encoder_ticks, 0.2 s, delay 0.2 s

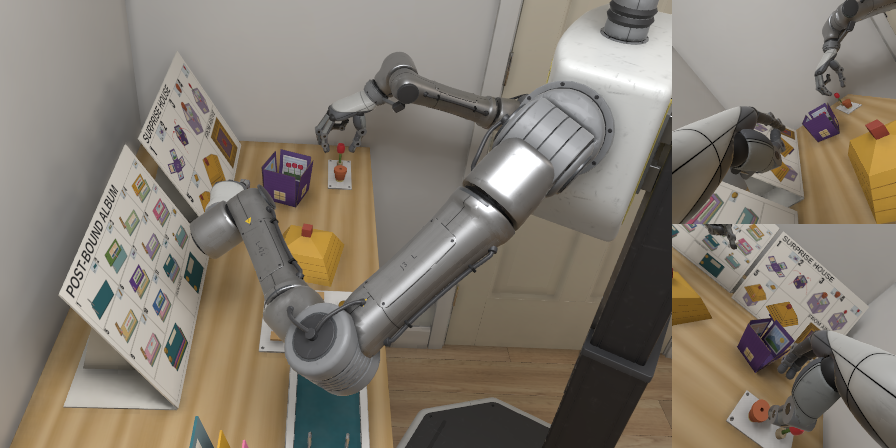R joints 19 32 -25 108 38 -65 2, 630 -204 107, 9 6 -99, 80 59 10, 47, tips 13 19 134, 25 82 135, 7 82 135, -11 43 71. L joints 21 49 -32 105 86 -32 -37, 634 193 133, 28 -42 -86, -48 72 -51, 0, tips 27 -85 102, 31 -119 131, 5 -43 70, -11 -41 64. Torso joints 832. Base. Camera -61 1054 975, 38 -70 -61, -85 -52 6
2266,2417,1764,3282,2477,1308,2072,47,13,19,134,25,82,135,7,82,135,-11,43,71,2286,2606,1689,3240,3030,1686,1630,0,27,-85,102,31,-119,131,5,-43,70,-11,-41,64,832,0,0,2048

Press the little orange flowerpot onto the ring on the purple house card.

2260,2441,1751,3232,2565,1368,1965,47,13,19,134,25,82,135,7,82,135,-11,44,70,2286,2606,1689,3240,3030,1686,1630,0,27,-85,102,31,-119,131,6,-43,69,-11,-41,64,832,0,0,2048
